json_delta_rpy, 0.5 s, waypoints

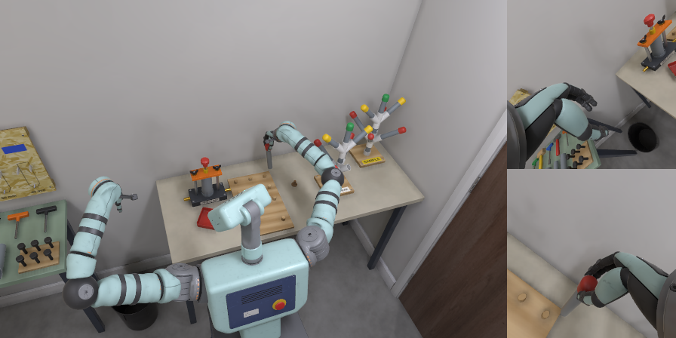R 719 -288 198, 4 15 -99, 100 -2 4, 25, tips 13 20 104, 20 57 105, 6 59 106. L 419 382 362, 0 0 -100, -100 0 0, 40, tips 12 -13 105, 20 -66 106, 5 -65 105. Base. Camera -509 231 1417, 65 -24 -72, -31 -95 3

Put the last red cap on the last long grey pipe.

{"right": {"position": {"x": -25.2, "y": 16.1, "z": -5.9}, "rotation": {"roll": 6.0, "pitch": -0.9, "yaw": 0.2}, "grip": 0.13, "thumb": {"thumb_x": 0.0, "thumb_y": 4.7, "thumb_z": -0.8}, "index": {"index_x": -0.4, "index_y": -1.7, "index_z": -0.3}, "middle": {"middle_x": -0.1, "middle_y": -4.5, "middle_z": -1.1}}, "left": {"position": {"x": 0.3, "y": 0.6, "z": -0.4}, "rotation": {"roll": -0.2, "pitch": 0.2, "yaw": -0.1}, "thumb": {"thumb_x": 0.1, "thumb_y": 0.1, "thumb_z": 0.0}, "index": {"index_x": 0.0, "index_y": -0.6, "index_z": 0.0}, "middle": {"middle_x": 0.0, "middle_y": -0.1, "middle_z": 0.0}}}
